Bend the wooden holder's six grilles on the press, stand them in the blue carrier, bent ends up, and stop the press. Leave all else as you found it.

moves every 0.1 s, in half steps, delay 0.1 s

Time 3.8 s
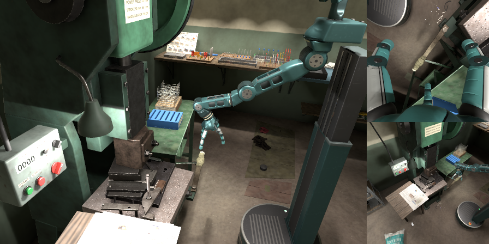C528 R544708579500600500401500511148t500416653i573542653m427542653e587625572

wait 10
R498500499
R496502492500500503500
R490502480498500506500
R485504466498502509500
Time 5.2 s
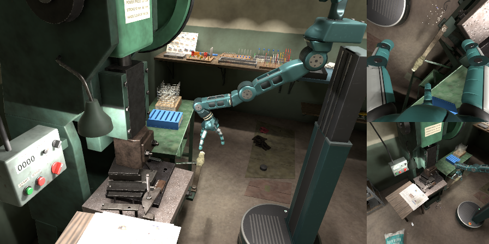C528 R543708578499600500401499511148t500416653i573542653m427542653e587625572

R476504455498502513500
R474506441495502516500
R474502428494502518500
R475500416492502521500
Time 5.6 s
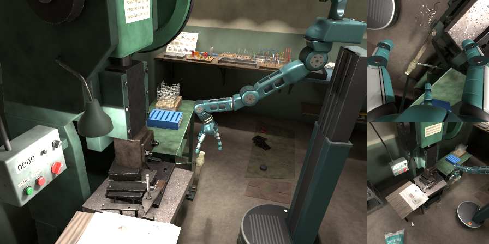C528 R538709567488599497401489513148t500416653i573542653m427542653e590630567

R478496406488502523500
R485492396485502524500
R494484388483502522500
R506478382480502523500
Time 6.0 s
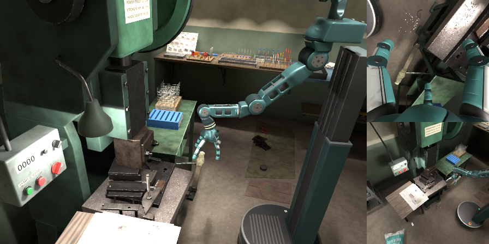C528 R533708546472595489405474516148t500416653i573542653m427542653e597638559

R517472380479500522500
R529466382476500519500
R539458384472498517500
R553454389472496514500
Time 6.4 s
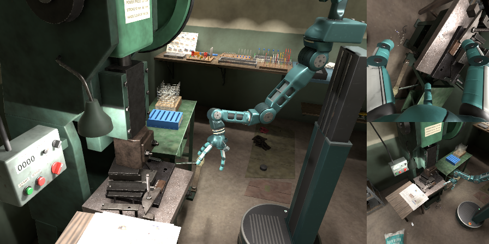C528 R537701519458587475410463522148t500416653i573542653m427542653e608647552

R561452398473496512500
R567450407473494510500
R573450419472492507500
R573452432476492505500
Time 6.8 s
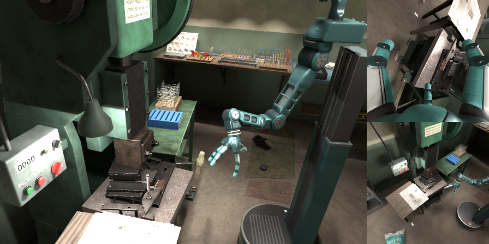C528 R551689497452576457412460527148t500416653i573542653m427542653e621654549

R569454444480494503500
R562460454482494501500
R554466465484492501500
R544474475487494500500
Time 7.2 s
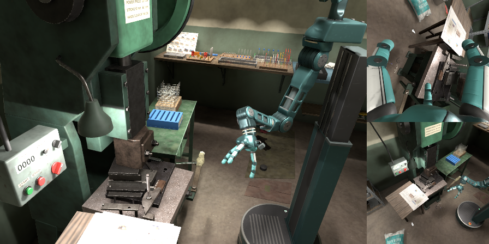C528 R565680484453568444412462529148t500416653i573542653m427542653e631658549

R531482486491496498500
R516490492
R505496496
R500500500499500502500
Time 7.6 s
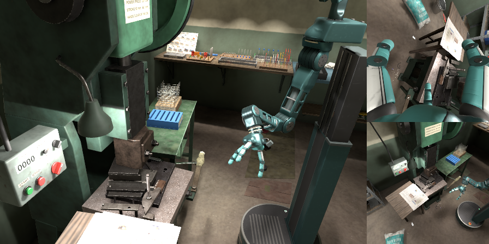C528 R571676481454565440411464528148t500416653i573542653m427542653e635659550

hold
hold
R510488490496498502500t500503500i497498500m503498500
R524474478490498503500t500505500i496498500m504498500
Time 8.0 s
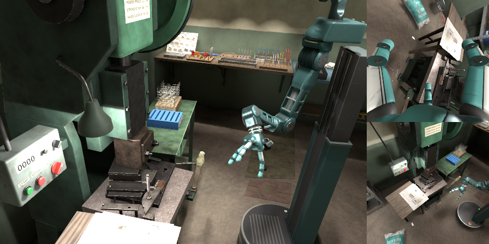C528 R571676481454565439411463528148t500416653i573542653m427542653e635659550

R546454462484498505500i496498500m504498500
R565434449478496509500t500504500i496498500m504498500
R579420444473494510500t500503500i496498500m504498500
R586416445470492510500t500503500i497498500m504498500
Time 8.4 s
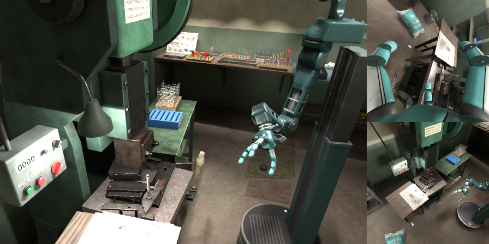C528 R582664472452554430413463531138t500422653i567539653m433539653e640660550

R587412450470492510500t500503500i497498500m503498500
R586412455468492509500t500503500i497498500m503498500
R584414461468490509500t500503500i497498500m503498500
R578420466472490507500t500503500i497498500m503498500
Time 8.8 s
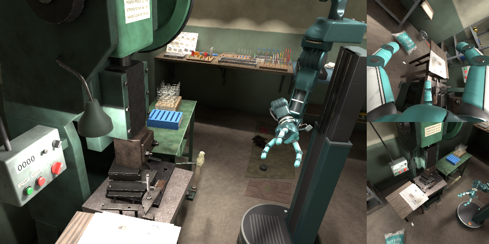C528 R601644461453533418413464535129t500426653i563536653m438536653e647661551

R560440477479492504500t500503500i497498500m503498500
R537462488485496504500t500503500i497498500m503498500
R516484495t500503500i497498500m503498500
R504496498497498500500t500503500i497498500m503498500
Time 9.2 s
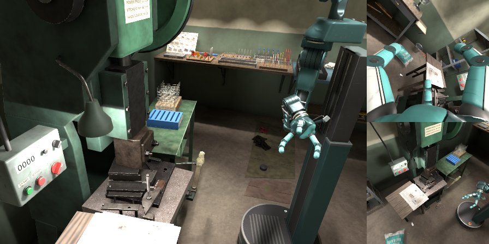C528 R613632456456519412413466536121t500430653i559534653m441534653e650662551

Rt500503500i497498500m503498500
Rt500503500i496498500m503498500
Rt500503500m504498500
Rt500503500i496498500m504498500
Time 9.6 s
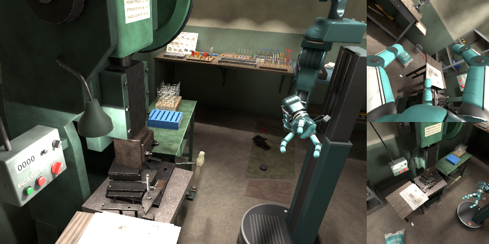C528 R613632456456519412413466536112t500434653i555532653m445532653e650662551

Rt500503500i496498500m504498500 B500500498
Rt500503500i496498500m504498500 B500500494
Rt500504500i496498500m504498500 B500500488
Rt500504500i496498500m504498500 B500500483
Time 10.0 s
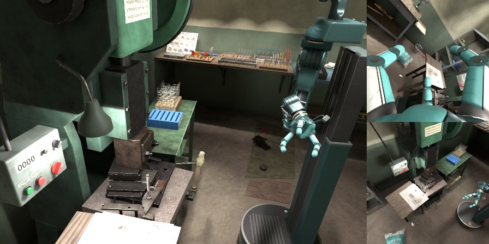C528 R612632456455519412413466537103t500438653i551529653m449529653e650662551

Rt500504500i496498500m504498500 B500500479
R499500502t500503500i496498500m504498500 B500500475
Rt500503500i496498500m504498500 B500500471
Rt500503500i496498500m504498500 B500500466
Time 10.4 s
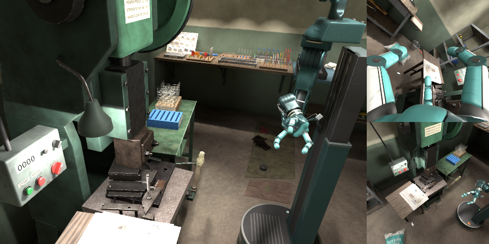C528 R605632461450519416416466543093t500442653i547527653m454527653e649662553

Rt500503500i496498500m504498500 B500500462
Rt500504500i496498500m504498500 B500500458
Rt500504500i496498500m504497500 B500500454
Rt500505500i496497500m504497499 B500500450
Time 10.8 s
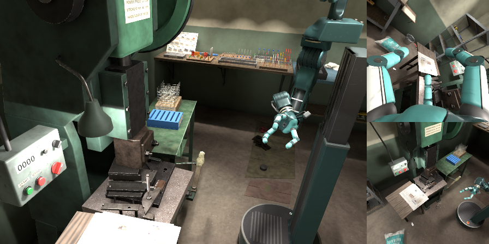C528 R593632471440519422422466552084t500447653i542524653m458524653e649662556

Rt500505500i496497498m504497497 B500500446
Rt500505500i496497496m504497496 B500500443
R499498502t500505500i495497494m505497493 B500500440
Rt500505497i496498493m504498493 B500500436
